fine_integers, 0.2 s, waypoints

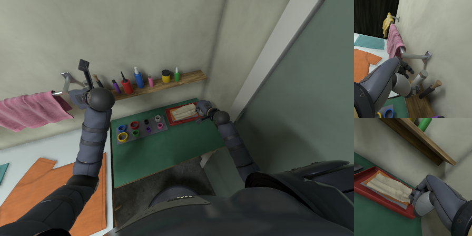R 559 -250 76, 40 10 -91, 91 6 41, 0, tips 21 44 80, 18 48 124, 6 44 74, -10 40 66, -23 39 59. L 602 266 306, 86 6 -50, 6 -100 0, 23, tips 15 -20 124, 15 -74 125, 6 -43 74, -9 -40 66, -22 -39 59. Base. Camera 122 -17 652, 58 -14 -81, -23 -97 0
55946,-24950,7645,19360,21104,5142,0,2145,4412,8050,1750,4754,12447,584,4369,7429,-1021,3991,6592,-2262,3892,5929,60157,26587,30582,-26935,-875,-15525,2307,1508,-2042,12400,1501,-7355,12501,642,-4341,7408,-949,-4023,6617,-2154,-3946,5949,0,0,0

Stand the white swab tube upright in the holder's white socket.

55955,-24962,7547,19279,21049,5229,0,2268,4463,8146,1764,4694,12411,609,4376,7506,-1024,3990,6656,-2255,3876,5973,61222,26747,30382,-26936,-876,-15533,2332,1491,-2016,12403,1445,-7327,12504,628,-4331,7387,-949,-4023,6626,-2135,-3911,5919,3,0,-13
